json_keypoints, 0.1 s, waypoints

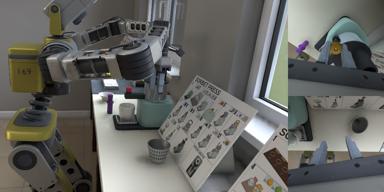R 398 -168 242, 0 0 -100, 26 -97 0, 46. L 465 120 232, 0 0 -100, 53 -85 0, 26. Base. Camera 142 -1063 497, 22 93 -30, 97 -21 8
{"right": {"points": [398.1, -168.0, 361.6, 389.7, -136.4, 241.5, 406.8, -200.5, 241.8]}, "left": {"points": [465.3, 119.9, 352.4, 477.7, 100.3, 232.4, 453.1, 139.6, 232.4]}, "base": [0.0, 0.0, 0.000]}

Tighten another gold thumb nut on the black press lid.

{"right": {"points": [398.1, -167.8, 361.6, 389.7, -136.3, 241.5, 406.8, -200.4, 241.8]}, "left": {"points": [464.6, 120.5, 351.6, 462.8, 99.7, 231.7, 466.5, 141.0, 231.6]}, "base": [-0.2, 0.0, 0.000]}
